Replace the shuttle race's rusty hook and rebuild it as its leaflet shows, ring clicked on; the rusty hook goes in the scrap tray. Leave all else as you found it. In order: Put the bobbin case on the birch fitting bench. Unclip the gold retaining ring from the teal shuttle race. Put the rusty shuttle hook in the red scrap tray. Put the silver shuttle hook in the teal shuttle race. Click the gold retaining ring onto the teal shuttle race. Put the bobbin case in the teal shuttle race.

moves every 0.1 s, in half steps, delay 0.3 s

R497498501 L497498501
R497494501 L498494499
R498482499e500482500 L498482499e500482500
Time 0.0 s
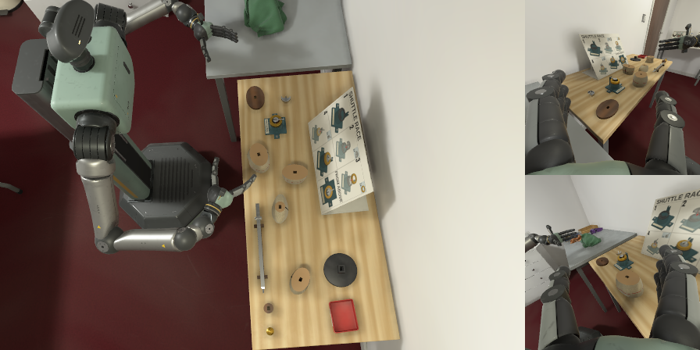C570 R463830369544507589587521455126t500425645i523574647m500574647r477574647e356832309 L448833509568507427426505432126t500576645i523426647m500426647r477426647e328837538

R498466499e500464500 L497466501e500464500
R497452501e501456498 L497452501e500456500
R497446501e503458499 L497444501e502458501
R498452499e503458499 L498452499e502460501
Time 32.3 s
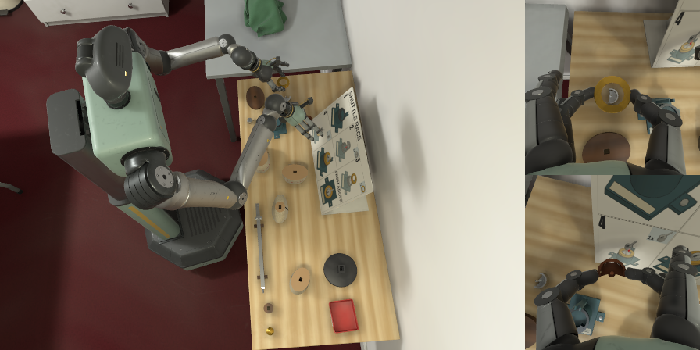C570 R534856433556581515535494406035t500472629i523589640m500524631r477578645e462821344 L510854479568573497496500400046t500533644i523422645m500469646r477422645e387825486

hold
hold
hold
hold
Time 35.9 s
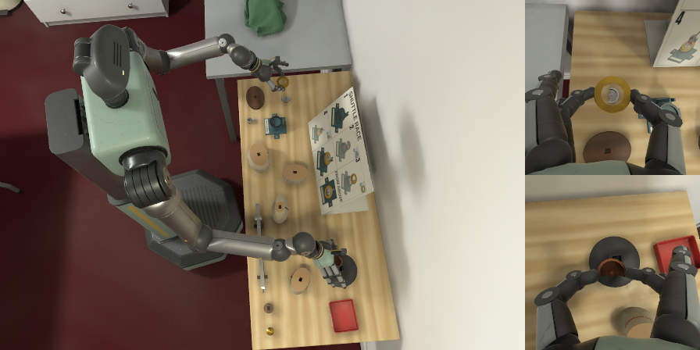C570 R555867285556581485494486401035t500472629i523589640m500524631r477578645e435831307 L510855479568573497496500400046t500533644i523422645m500469646r477422645e387825486

R511516397500504500500e531474460
R511516400500506500500e533472457
R511516400498506499500
R511514404498504499500
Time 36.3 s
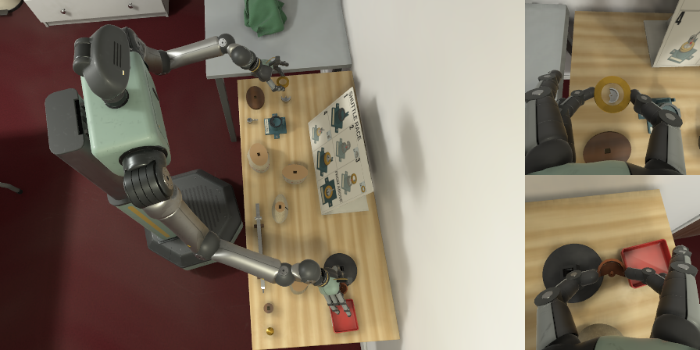C570 R558871262556581483491485402035t500472629i523589640m500524631r477578645e442826300 L510855479568573497496500400046t500533644i523422645m500469646r477422645e387825486

R509512415498504499500
R506508436
R503504455
R501500475500502500500
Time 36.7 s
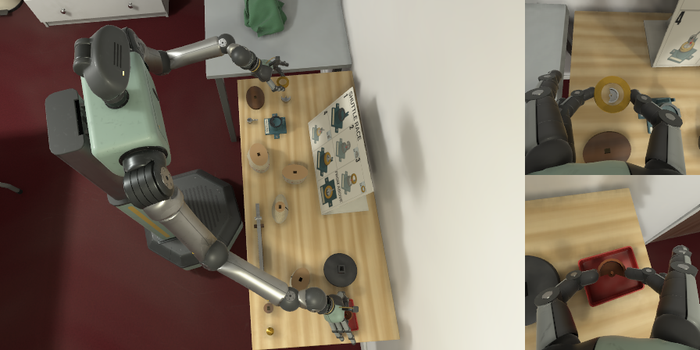C570 R561875241555581480487485402035t500472629i523589640m500524631r477578645e450819290 L510855479568573497496500400046t500533644i523422645m500469646r477422645e387825486

R499498486
R497498493
R498498496
hold
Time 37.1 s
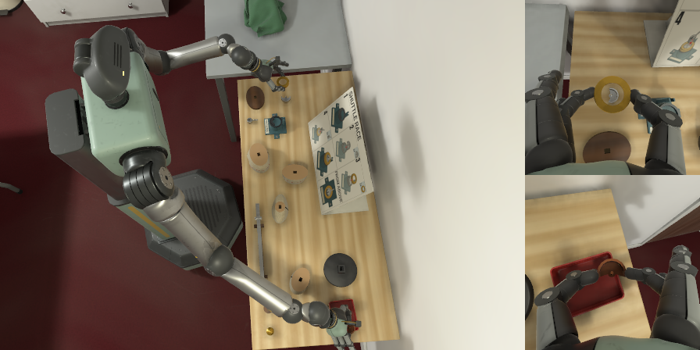C570 R562876234555581480486485402035t500472629i523589640m500524631r477578645e453815287 L510855479568573497496500400046t500533644i523422645m500469646r477422645e387825486

R499496502
hold
hold
hold
hold
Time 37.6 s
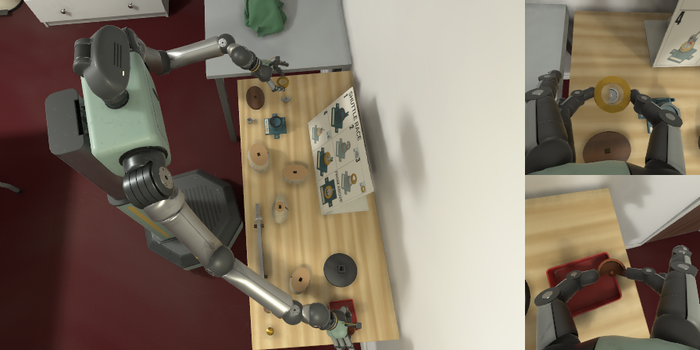C570 R562876233555581480486485402035t500472629i523589640m500524631r477578645e453815287 L510855479568573497496500400046t500533644i523422645m500469646r477422645e387825486

hold
R495496504
hold
R498496503
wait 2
R495496509
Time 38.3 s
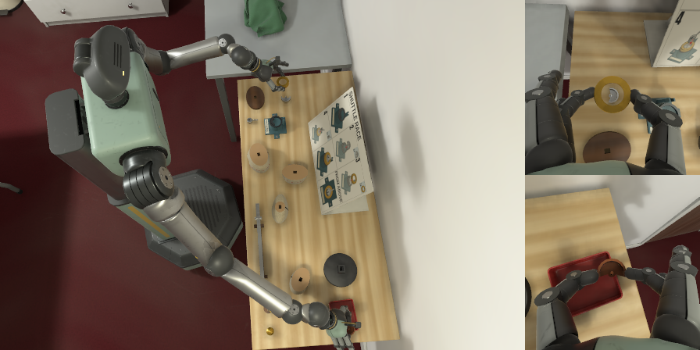C570 R562876234555581480486485402035t500472629i523589640m500524631r477578645e453815287 L510855479568573497496500400046t500533644i523422645m500469646r477422645e387825486

R490496520
R485498533
R484502539
R486508531
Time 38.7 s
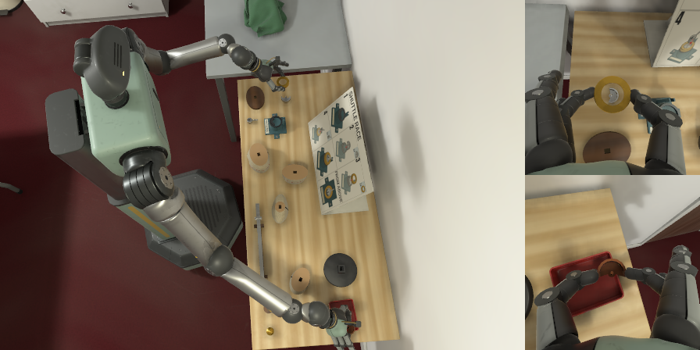C570 R561876236555581480486485402035t500472629i523589640m500524631r477578645e452817288 L511855479568573497496500400046t500533644i523422645m500469646r477422645e387825486

R492514516
R497512505
R497510501
R497504501
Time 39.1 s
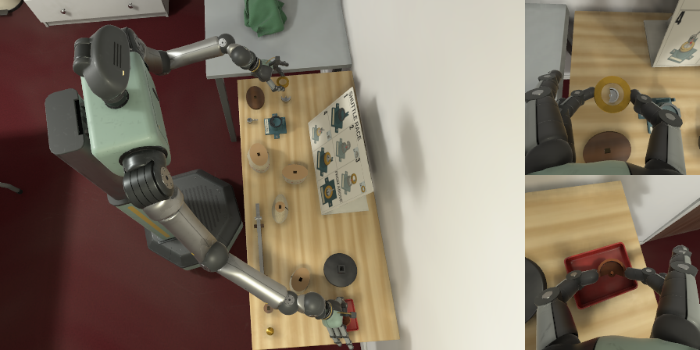C570 R559878242555581479486485402035t500472629i523589640m500524631r477578645e448821292 L510855479568573497496500400046t500533644i523422645m500469646r477422645e387825486

hold
hold
R497500501
R497504501
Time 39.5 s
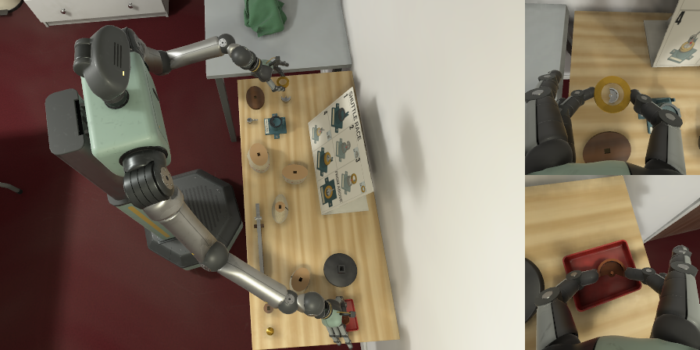C570 R559880242555581479486485402035t500472629i523589640m500524631r477578645e448821292 L510855479568573497496500400046t500533644i523422645m500469646r477422645e387825486

R499506502
R499506502
R497504501
R497504501
R497506501
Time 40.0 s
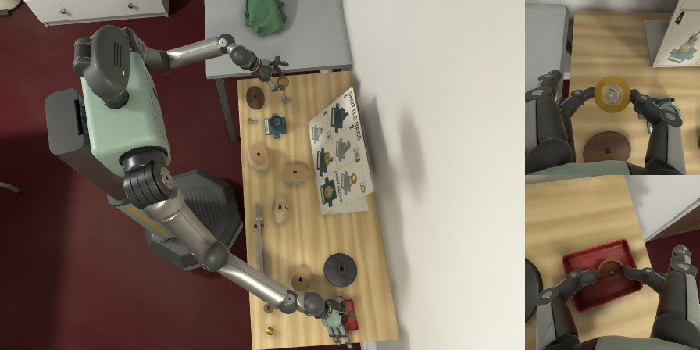C570 R559881242555581480486485402035t500472629i523589640m500524631r477578645e448821292 L510855479568573497496500400046t500533644i523422645m500469646r477422645e387825486

R497504501
R500502500
R499504502
R499504502
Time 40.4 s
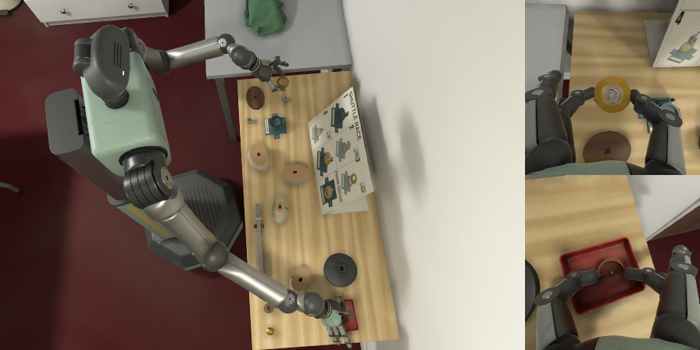C570 R559883242555581480486485402035t500472629i523589640m500524631r477578645e448820292 L510855479568573497496500400046t500533644i523422645m500469646r477422645e387825486

R497504501
R497502501
R497502501
R497504501
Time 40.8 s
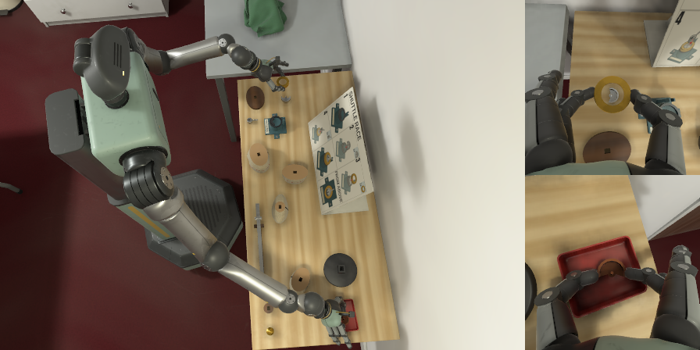C570 R559884242555581479486485402035t500472629i523589640m500524631r477578645e448820292 L510855479568573497496500400046t500533644i523422645m500469646r477422645e387825486

R499502502
R497498501
hold
hold
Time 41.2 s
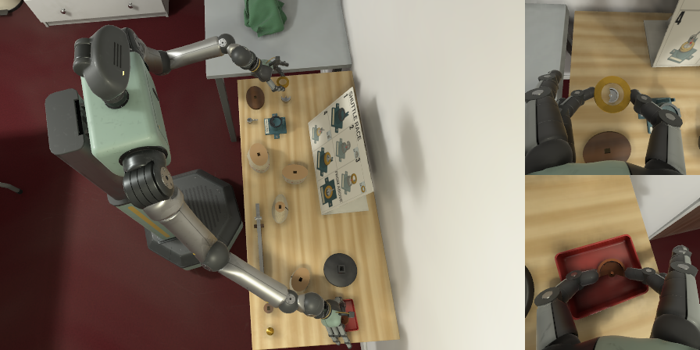C570 R559885242555581479486485402035t500472629i523589640m500525631r477578645e449820292 L510855479568573497496500400046t500533644i523422645m500469646r477422645e387825486

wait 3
Rr500499500
R499498502t500504499m500494498
Rt500499500m500499500r500501500
Rm500501500r500501500
hold
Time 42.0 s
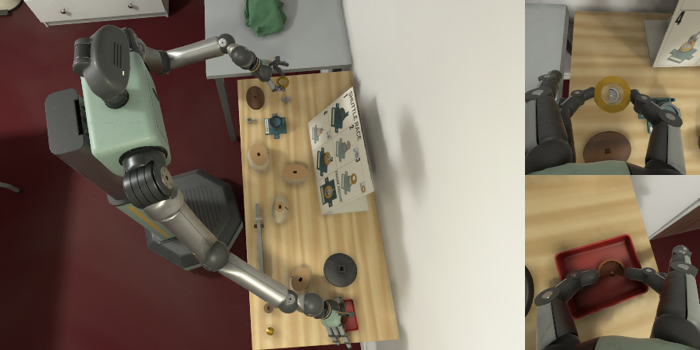C570 R559885242555581480486485402035t500472629i523589640m500524631r477577645e449820292 L510855479568573497496500400046t500533644i523422645m500469646r477422645e387825486

Rt500498500m500502500
Rt500497500m500502500
Rt500494501m500505500
Rt500493501m500504500
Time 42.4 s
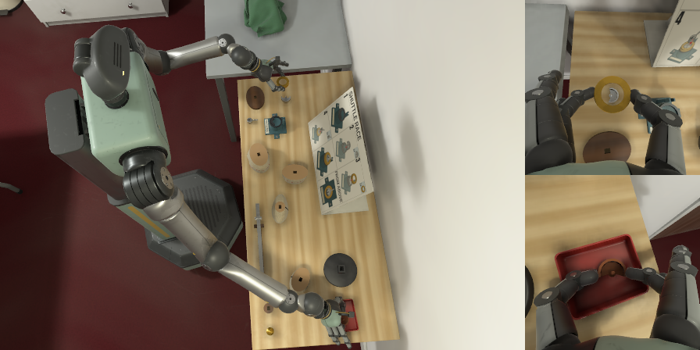C570 R559886242555581480486485402037t500471629i523589640m500526631r477579645e449820292 L510855479568573497496500400046t500533644i523422645m500469646r477422645e387825486

Rt500495500
hold
R497490501
R497482501
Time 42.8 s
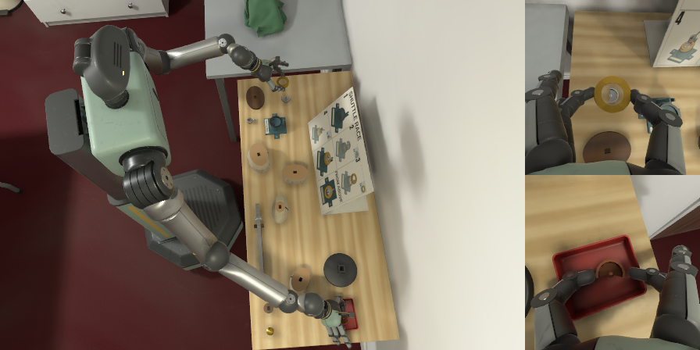C570 R559886242555581480486485402046t500466629i523589640m500530631r477579645e449820292 L510855479568573497496500400046t500533644i523422645m500469646r477422645e387825486

R497468501t500501500i500505497m500501500r500508496
R497454501t500503500i500507495r500514492
R497438501i500506496r500514492
R497424501i500510492r500513491
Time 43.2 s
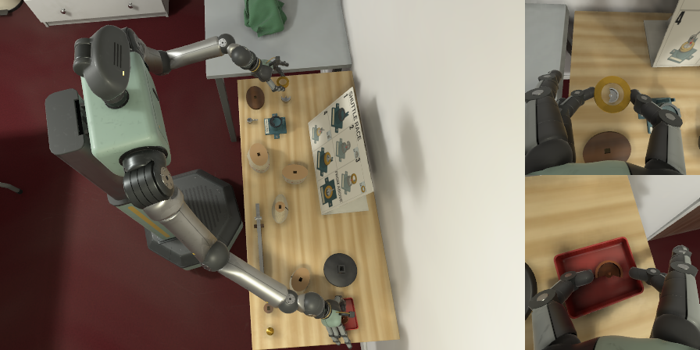C570 R559882242555581480486485402048t500465629i523589640m500530631r477580644e448821292 L510855479568573497496500400046t500533644i523422645m500469646r477422645e387825486

R497420501r500511491
R497424501r500509493
R497440501i500503497
R497456501i500502498r500503498
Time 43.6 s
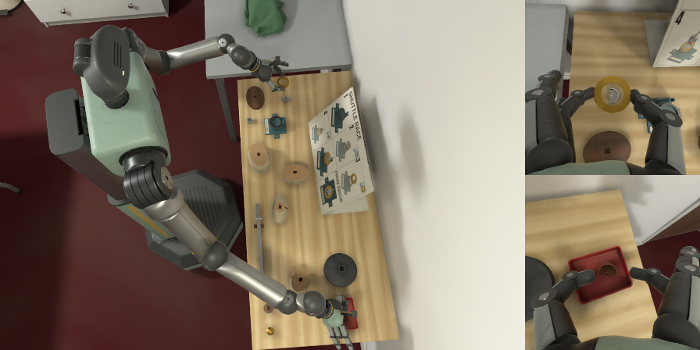C570 R559867242555581479486485402046t500467629i523599633m500531631r477596634e448821293 L510855479568573497496500400046t500533644i523422645m500469646r477422645e387825486

R499470502i500502498
R499482502i500504497m500500499
R497488501
Ri500502498
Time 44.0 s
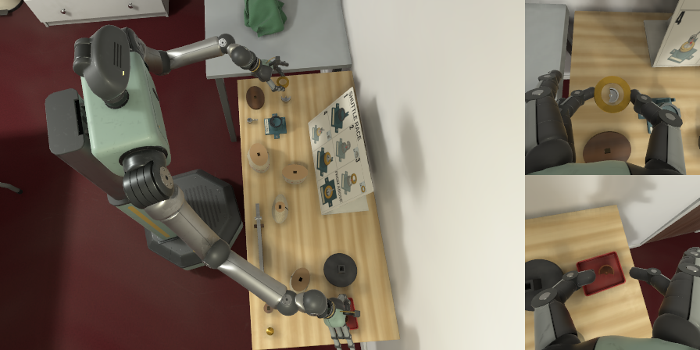C570 R559857242555581480486485402046t500468629i523600632m500531631r477603629e450821294 L510855479568573497496500400046t500533644i523422645m500469646r477422645e387825486

R497496501
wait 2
B500501500
B499509500
B498523500
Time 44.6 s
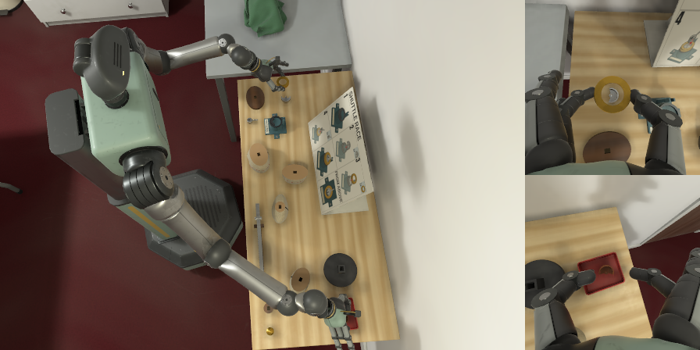C570 R559856242555581480486485402045t500468629i523603629m500531630r477603629e450821294 L510855479568573497496500400046t500533644i523422645m500469646r477422645e387825486

B497538501
B496550501
B495555501
B495557501
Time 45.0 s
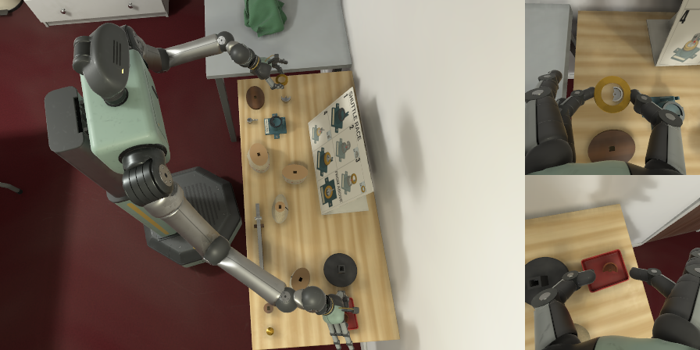C570 R556857249555581480486485402045t500468629i523603629m500531630r477603629e447821303 L508854486568573498496501400046t500533644i523422645m500469646r477422645e384825494

B496551501
B497542500
R501504494500500500500 B497529500
B499514500
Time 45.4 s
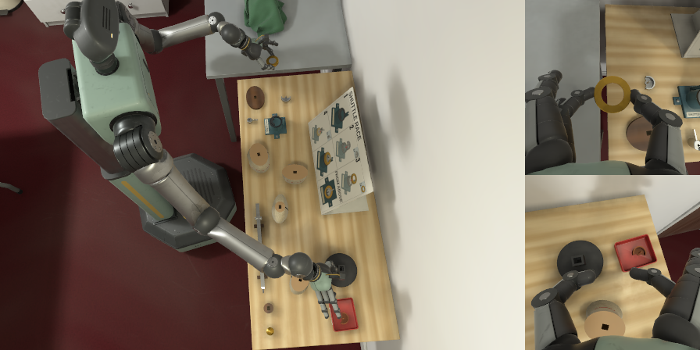C570 R548855274555581480486485402045t500468629i523603629m500531630r477603629e439821325 L498855511568573497496500400046t500533644i523422645m500469646r477422645e375825517

hold
hold
hold
hold
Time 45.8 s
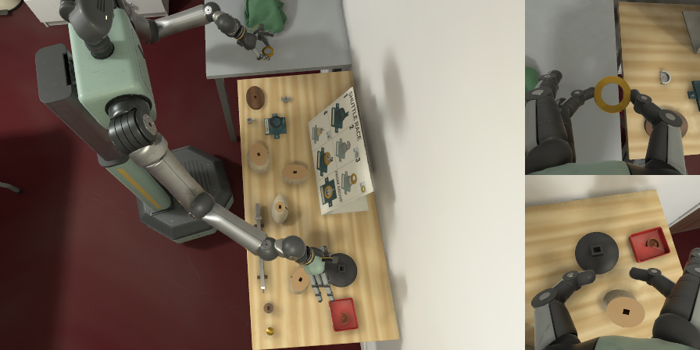C570 R545856282555581479486484402045t500468629i523603629m500531630r477603629e436820333 L495855519568573497496500400046t500533644i523422645m500469646r477422645e372825524

hold
hold
hold
hold
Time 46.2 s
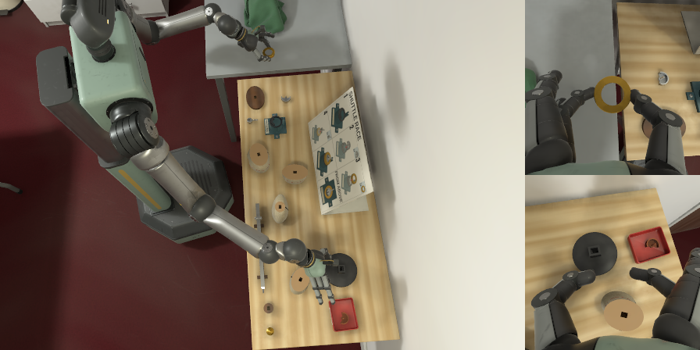C570 R545856281555581480486485402045t500468629i523603629m500531630r477603629e436821333 L496855518568573497496500400046t500533644i523422645m500469646r477422645e372825524

hold
R496496511t500503500
R493492526500498500500t500506500m500496500
R489488549500496500500t500509500m500493500
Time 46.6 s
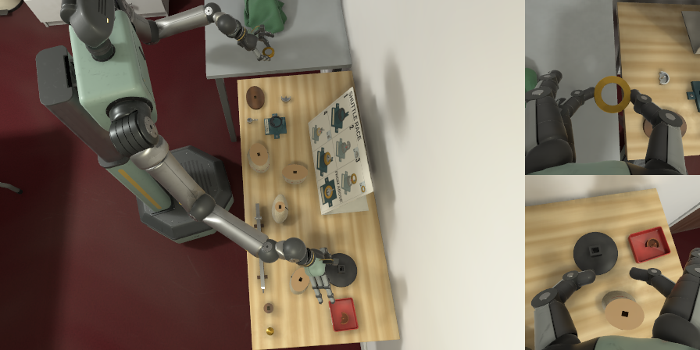C570 R545856281555581480486485402045t500468629i523603629m500531630r477603629e436821333 L496855518568573497496500400046t500533644i523422645m500469646r477422645e372825524

R486482571500494500500t500511500m500490500
R484480588500492500500t500507500
R483480599500492500500t500500499i500499501m500498499
R480480603500492500500t500496500i500499500m500500501
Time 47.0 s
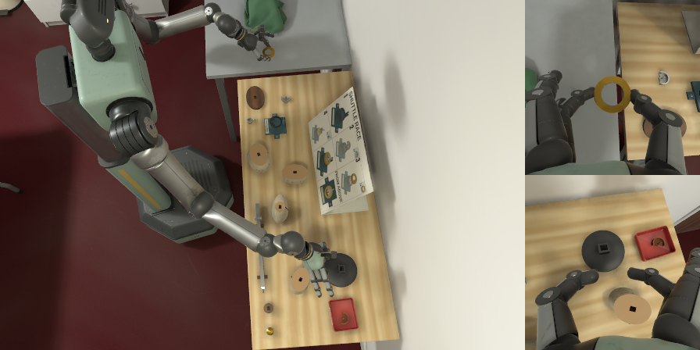C570 R543854291555581481489485402032t500475629i523603629m500525630r477603629e434824339 L496855518568573497496500400046t500533644i523422645m500469646r477422645e372825524

R482478604502490501500t500499500i500499500m500497501
R482478604502490501500t500503500i500501499m500496501e487514546
R482480604500490500500t500505500m500495500e483514536
R481488605500490500500t500502499i500501500m500498499e477514535
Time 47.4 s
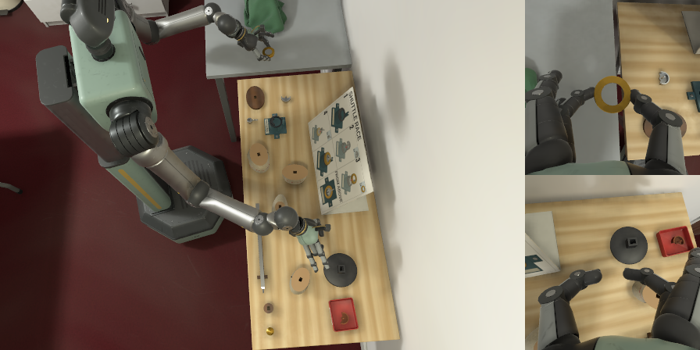C570 R540850313556581485495485401029t500475629i523601630m500522631r477603629e430830352 L496855518568573497496500400046t500533644i523422645m500469646r477422645e373825524

R480494603502492501500t500504498i500497503m500494497r500498501
R481500605502490501500t500501500i500499501m500499500r500500499
R481506605501488503500t500500499m500498500r500500499
R482514604501488503500t500503499i500497502m500495498r500498502
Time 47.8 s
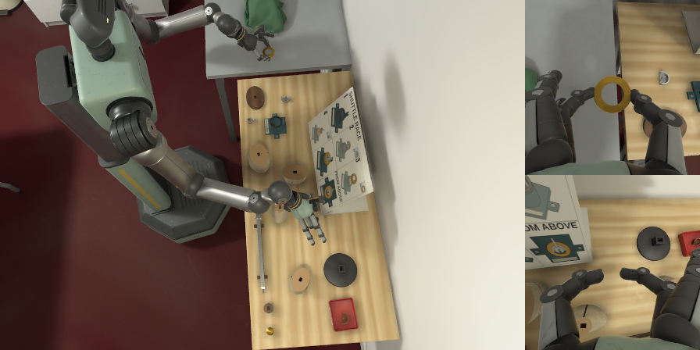C570 R536847336557581489502485401020t500479629i523603629m500517630r477602630e424833359 L496855518568573497496500400046t500533644i523422645m500469646r477422645e373825524

R483520599502488501500t500499500i500501499m500501500r500501499
R483524599502488501500t500501501r500501500 Lt500468488
R481528601502488501500m500504502
R483528599502490501500
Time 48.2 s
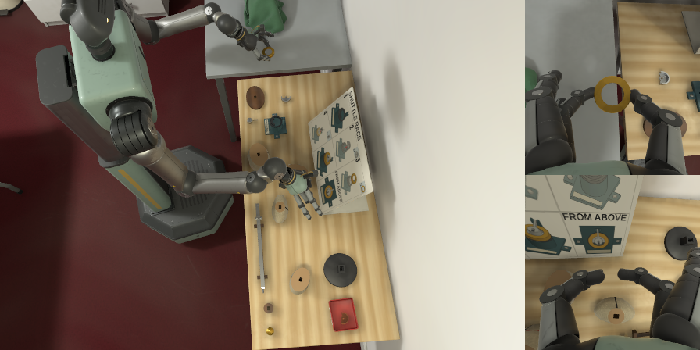C570 R532850359557582494511485402015t500481628i523600631m500513629r477601630e418834358 L496855518568573497496500400046t500533644i523422645m500469646r477422645e373825524

R483528599502488501500e513490463
R483526599502488501500e522488471
R481526601502488501500
R481526601502488501500
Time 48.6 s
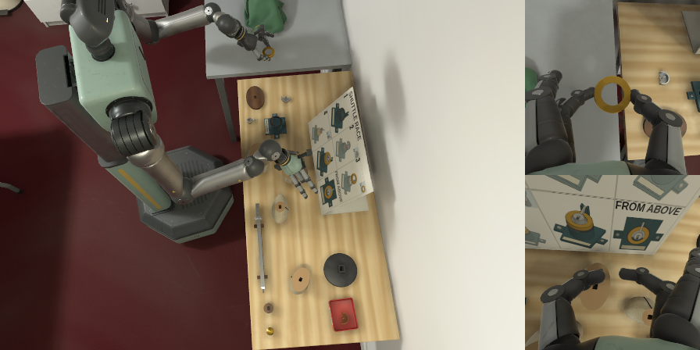C570 R528856381556583499519486403018t500481629i523602629m500517631r477603629e417833350 L496855518568573497496500400046t500533644i523422645m500469646r477422645e373825524

R481526601502488501500
R483526599502488501500
R483524599502488501500
R483522599502490501500
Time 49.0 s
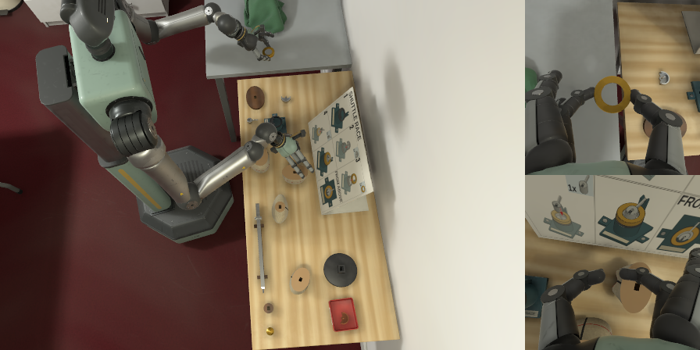C570 R525862404555583504527486405018t500481629i523602629m500517631r477602629e424830346 L496855518568573497496500400046t500533644i523422645m500469646r477422645e372825524

R481522601502492501500
R481520601502494501500e550488541
R480518603500494500500
R483518599500494500500
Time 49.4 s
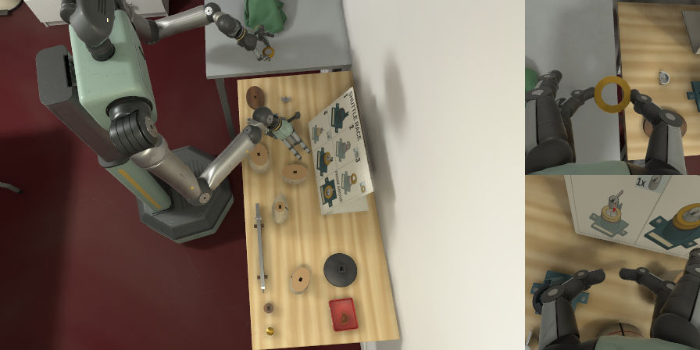C570 R521868426554584508534487407018t500481629i523602629m500517631r477602629e433828352 L496855518568573497496500400046t500533644i523422645m500469646r477422645e372825524

R480518603502494501500
R480516603502494501500
R481516601502494501500
R483516595
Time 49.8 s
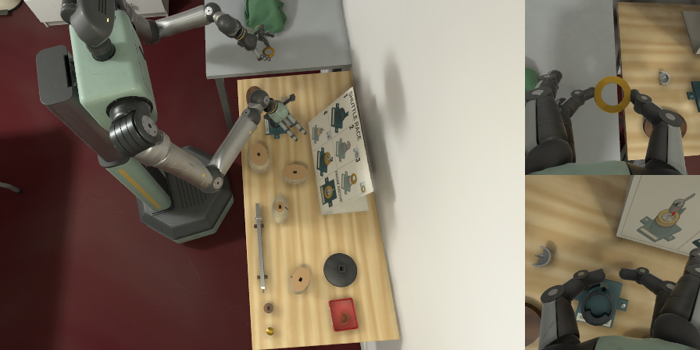C570 R517873449553584510538487408018t500481629i523602629m500517631r477602629e443825364 L496855518568573497496500400046t500533644i523422645m500469646r477422645e373826524

R484514586500496500500
R489510566500496500500e511482556
R492506544
R495504525502498501500
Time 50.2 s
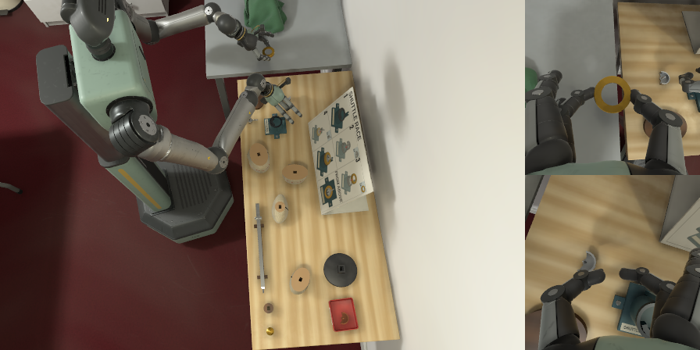C570 R514877470553584512541487410018t500481629i523602629m500517631r477602629e446822381 L496855518568573497496500400046t500533644i523422645m500469646r477422645e372826524

R495502513
R497498505
R499498502
hold
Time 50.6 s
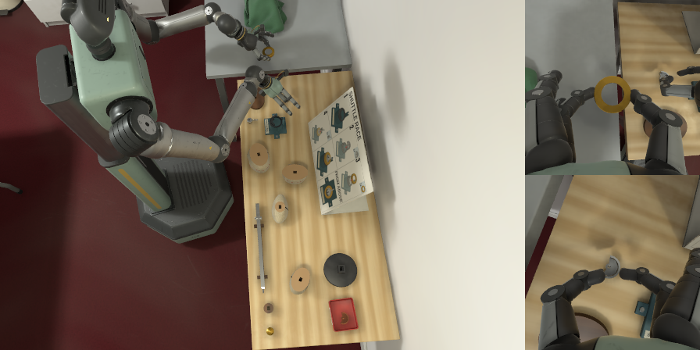C570 R512878478552584513542488410018t500481629i523602629m500517631r477602629e447820387 L496855518568573497496500400046t500533644i523422645m500469646r477422645e372826524

hold
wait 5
R499500495
hold
hold
